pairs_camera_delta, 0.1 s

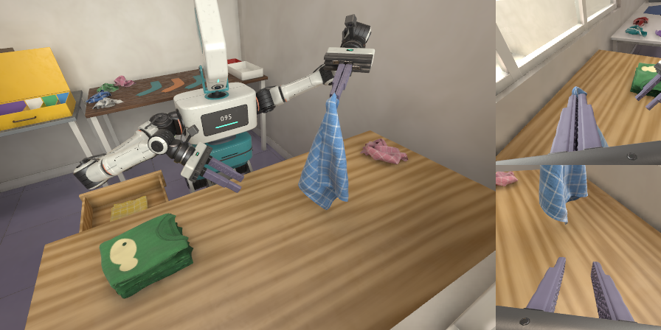R -31 56 757, 86 48 19, -15 59 -79, 40. L 237 -190 654, -40 84 -37, -88 -24 42, 2. Base. Camera 1450, -6 -81 -59

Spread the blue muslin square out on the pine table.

R: position x=+2 y=+0 z=+3 rotation rx=-0.6 ry=+0.5 rz=-0.6 | L: position x=-18 y=-3 z=-17 rotation rx=-2.1 ry=-1.7 rz=+0.0 grip=-2 | base forward=+0 left=+0 turn_left=+0.0
